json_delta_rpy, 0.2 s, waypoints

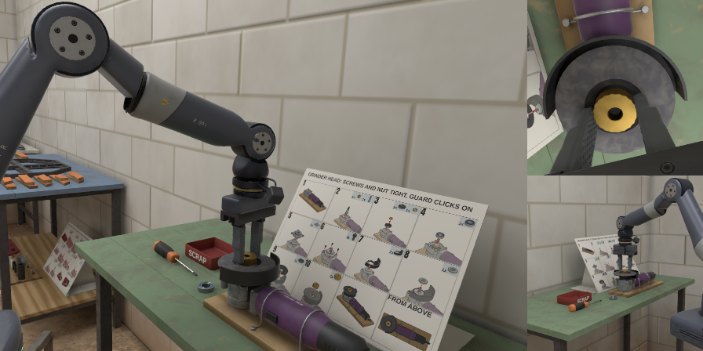R 572 100 122, 1 0 -100, -85 -53 0, 38. Camera 348 -617 411, 32 93 -17, 95 -32 6

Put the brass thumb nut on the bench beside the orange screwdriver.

{"arm": {"position": {"x": 0.1, "y": -0.3, "z": 0.2}, "rotation": {"roll": 0.0, "pitch": 0.1, "yaw": 29.0}, "grip": 0.01}}
